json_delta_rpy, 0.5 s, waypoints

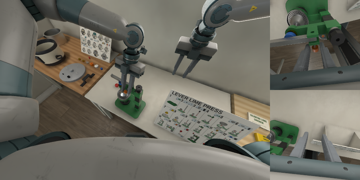R 456 -215 352, 0 0 -100, -37 -93 0, 42. L 382 59 291, -28 15 -95, -52 -86 1, 29. Base. Camera 125 2 702, 53 2 -85, 4 -100 0

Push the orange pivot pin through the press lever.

{"right": {"position": {"x": -0.2, "y": 0.2, "z": 0.2}, "rotation": {"roll": -0.1, "pitch": 0.0, "yaw": 0.0}}, "left": {"position": {"x": -15.2, "y": 9.0, "z": -3.5}, "rotation": {"roll": -9.2, "pitch": -15.9, "yaw": 1.5}}}
